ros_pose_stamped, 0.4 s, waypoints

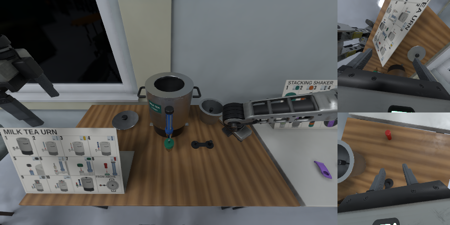R 421 -300 155, 24 -47 -85, -89 -45 0, 46. L 344 331 390, 0 0 -100, 94 35 0, 110. Base. Head 0 45. Camera 121 0 588, 71 1 -71, 1 -100 0
right_pose: {position: {x: 0.4214, y: -0.2997, z: 0.1548}, orientation: {x: 0.819, y: -0.504, z: 0.234, w: 0.142}}
right_gripper: {position: 0.0461}
left_pose: {position: {x: 0.3437, y: 0.3312, z: 0.3903}, orientation: {x: 0.571, y: 0.821, z: -0.002, w: 0.002}}
left_gripper: {position: 0.1100}
base: {forward: 0.0000, left: 0.0000, turn_left: 0.000}
head: {pan: 0.008, tilt: 0.786}

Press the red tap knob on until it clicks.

right_pose: {position: {x: 0.4931, y: -0.4418, z: 0.1029}, orientation: {x: 0.826, y: -0.491, z: 0.238, w: 0.138}}
left_pose: {position: {x: 0.3435, y: 0.3314, z: 0.3898}, orientation: {x: 0.571, y: 0.821, z: -0.002, w: 0.001}}
head: {pan: 0.006, tilt: 0.784}
